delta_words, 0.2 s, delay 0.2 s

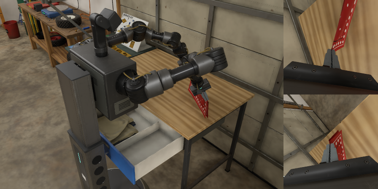R 366 899 1259, 46 88 6, -88 47 -11, 2. L 327 884 1558, 47 88 5, -88 47 -11, 1. Base. Camera 1226, -1 56 83, 100 3 0

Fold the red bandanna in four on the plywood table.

R left 7 down 4 away 1 cw 9 tipright 3 close 2 L right 40 down 6 away 5 cw 9 tipright 2 close 1 B500500500
